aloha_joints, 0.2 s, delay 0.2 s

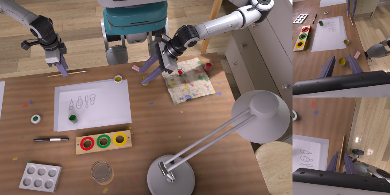R joints 123 98 -125 140 -94 92 134, 267 -360 780, 0 0 -100, -100 1 0, 26. L joints 82 41 -89 119 -87 52 -15, 377 -23 811, 0 -62 -78, -100 0 0, 51. Torso joints 228. Base. Camera 924 -100 1629, -47 7 -88, 17 98 -1
[1.438, 0.709, -1.556, 2.071, -1.524, 0.899, -0.270, 0.40, 2.152, 1.704, -2.177, 2.439, -1.641, 1.609, 2.339, 0.20, 0.228, 0.000, 0.000, 0.000]

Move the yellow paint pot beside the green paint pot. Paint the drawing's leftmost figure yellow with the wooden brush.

[1.386, 0.703, -1.588, 2.056, -1.584, 0.860, -0.281, 0.40, 2.110, 1.700, -2.209, 2.434, -1.693, 1.554, 2.340, 0.20, 0.228, 0.000, 0.000, 0.000]
